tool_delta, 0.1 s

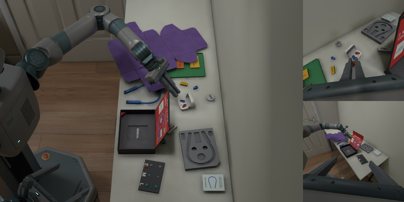R -315 1213 592, 52 52 68, 76 8 -64, 128. L 59 1473 1148, 59 73 -33, -49 0 -87, 10. Base. Camera 1531, -3 80 60, 100 4 0

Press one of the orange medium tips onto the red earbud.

R500500500500500500500 L488490497518500481495 B500500500
